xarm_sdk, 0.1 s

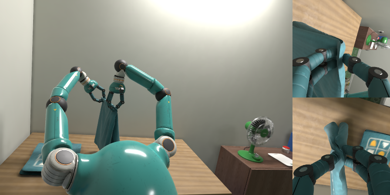R 366 -72 398, 0 5 -100, 6 100 5, 0, tips 0 -9 145, 12 8 146, -12 9 146. L 596 -87 399, -6 -75 -66, -4 -66 75, 4, tips 0 9 146, 12 -13 145, -12 -12 145. Base. Camera -560 343 669, 82 -54 -18, -53 -84 14
right.set_servo_cartesian([365.5, -72.2, 397.8, 177.2, 0.0, 176.8])
right.set_gripper_position(3)
right.move_thumb(0.0, -8.9, 145.0)
right.move_index(11.5, 8.3, 146.4)
right.move_middle(-11.5, 8.9, 146.1)
left.set_servo_cartesian([596.0, -87.1, 398.7, 131.4, 0.6, -4.0])
left.set_gripper_position(27)
left.move_thumb(0.0, 8.6, 145.7)
left.move_index(11.5, -12.8, 145.3)
left.move_middle(-11.5, -12.2, 145.5)
base.move(0.0, 0.0, 0.0)

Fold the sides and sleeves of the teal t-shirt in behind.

right.set_servo_cartesian([370.0, -72.3, 397.7, 177.2, -0.3, 178.0])
right.set_gripper_position(0)
right.move_thumb(0.0, 13.5, 132.8)
right.move_index(11.5, -9.3, 138.1)
right.move_middle(-11.5, -7.0, 138.9)
left.set_servo_cartesian([600.4, -81.2, 398.7, 131.4, 0.6, -2.7])
left.set_gripper_position(0)
left.move_thumb(0.0, -14.3, 133.0)
left.move_index(11.5, 2.6, 139.1)
left.move_middle(-11.5, 3.9, 138.7)
base.move(0.0, -0.1, 0.0)
